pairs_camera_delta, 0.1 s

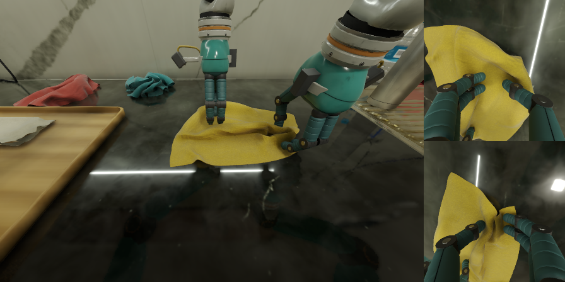R 150 -17 287, -5 56 82, 25 81 -54, 30, tips 0 -24 146, 12 23 146, -12 23 146. L 8 -65 342, 2 84 53, -1 -53 84, 28, tips 0 22 145, 12 -23 146, -12 -23 147. Base. Head 0 42. Camera 1052, 0 -74 -67

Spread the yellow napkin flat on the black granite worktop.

R: position x=+2 y=+5 z=-2 rotation rx=-0.1 ry=+0.0 rz=+0.0 grip=+2 thumb thumb_x=+0 thumb_y=+0 thumb_z=+0 index index_x=+0 index_y=+2 index_z=+1 middle middle_x=+0 middle_y=+2 middle_z=+1 | L: position x=+0 y=-4 z=+7 rotation rx=+0.0 ry=+0.0 rz=+0.1 grip=+2 thumb thumb_x=+0 thumb_y=+3 thumb_z=+1 index index_x=+0 index_y=+0 index_z=+0 middle middle_x=+0 middle_y=-1 middle_z=+0 | base forward=+0 left=+0 turn_left=+0.0
